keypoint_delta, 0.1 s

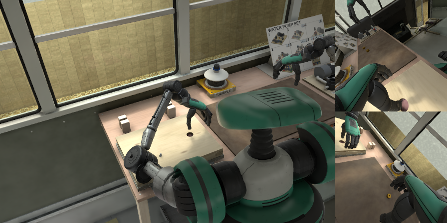R 474 718 1139, -2 100 0, -75 -2 66, 77, tips 15 0 124, 21 93 125, 4 93 125, -12 94 122, -27 92 108. L 89 856 1020, 2 98 -17, -95 -4 -31, 70, tips 15 -4 124, 21 -90 126, 4 -90 125, -13 -90 122, -28 -92 108. Base. Camera 950, -3 60 80, 100 6 0

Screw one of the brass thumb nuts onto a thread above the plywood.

R500500500508501493491500507t500492500i502508500m502507500r501469488l503481501 L500500500495501499504501502t500501500i500500500m500500500r500500500l500500500 B500500500
